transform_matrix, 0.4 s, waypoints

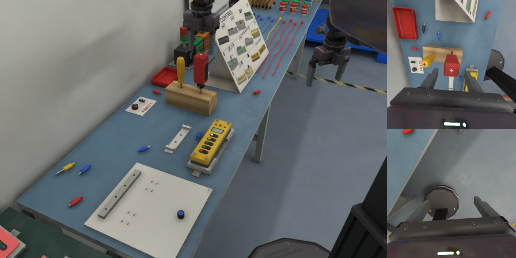R 403 -186 935, 0 0 -100, 0 -100 0, 110. L 593 196 1028, -1 0 -100, -73 -68 0, 64. Base. Camera -353 550 1493, 74 -25 -63, -33 -94 -1
right matrix: 1.000 0.000 -0.002 0.403 0.000 -1.000 0.000 -0.186 -0.002 0.000 -1.000 0.935; gripper: 0.110
left matrix: 0.679 -0.734 -0.005 0.593 -0.734 -0.679 0.004 0.196 -0.006 0.001 -1.000 1.028; gripper: 0.064
base: 0.000 0.000 0.000

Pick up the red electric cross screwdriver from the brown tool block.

left matrix: 0.679 -0.734 -0.004 0.594 -0.734 -0.679 0.004 0.196 -0.006 0.001 -1.000 0.938
